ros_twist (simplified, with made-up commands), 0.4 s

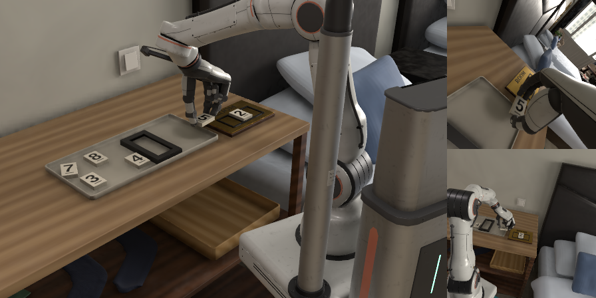R 559 83 67, -3 1 -100, 45 -89 -2, 55, tips 21 28 176, 33 105 178, 9 104 177, -15 61 79, -31 59 72. Base. Camera -770 776 785, 76 -44 -48, -49 -87 1

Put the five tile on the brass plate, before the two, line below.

twist: {linear: {x: 0.014, y: -0.074, z: 0.000}, angular: {x: 0.00, y: -0.03, z: 1.12}}
gripper: {position: 0.040}
thumb: {thumb_x: 0.000, thumb_y: 0.000, thumb_z: 0.000}
index: {index_x: 0.000, index_y: 0.000, index_z: 0.000}
middle: {middle_x: 0.000, middle_y: 0.000, middle_z: 0.000}
ring: {ring_x: 0.000, ring_y: 0.000, ring_z: 0.000}
little: {little_x: 0.000, little_y: 0.000, little_z: 0.000}
cmd_vel: {linear: {x: 0.000, y: 0.000}, angular: {z: 0.000}}
